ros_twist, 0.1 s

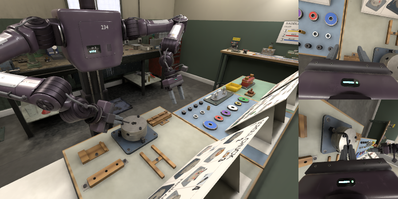R 405 -71 996, -17 74 -65, -33 58 75, 5. L 452 255 1003, 47 4 -88, 7 -100 0, 60. Base. Camera 859 -283 1375, -67 55 -49, 63 77 1

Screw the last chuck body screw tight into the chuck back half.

right_twist: {linear: {x: -0.064, y: -0.134, z: -0.004}, angular: {x: -0.67, y: -0.78, z: 0.64}}
right_gripper: {position: 0.000}
left_twist: {linear: {x: 0.000, y: 0.000, z: 0.000}, angular: {x: 0.00, y: 0.00, z: 0.00}}
left_gripper: {position: 0.060}
cmd_vel: {linear: {x: 0.000, y: 0.000}, angular: {z: 0.00}}
